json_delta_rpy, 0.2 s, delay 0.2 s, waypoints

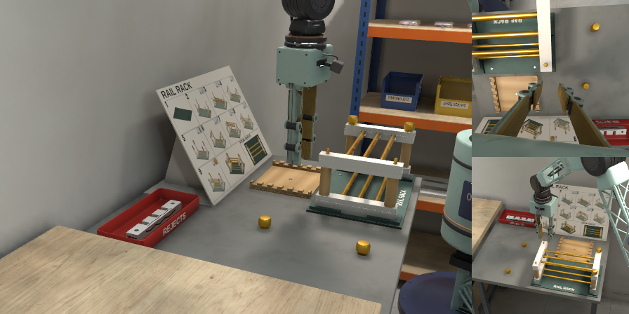R 750 -233 940, -2 0 -100, 98 19 -2, 45. Base. Camera 1700 452 1316, -69 -65 -32, -69 72 3

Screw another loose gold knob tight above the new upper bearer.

{"arm": {"position": {"x": 90.6, "y": 13.4, "z": -37.3}, "rotation": {"roll": -0.2, "pitch": -1.4, "yaw": 34.8}}, "base": {"forward": 0.1, "left": -0.3, "turn_left": 0.0}}
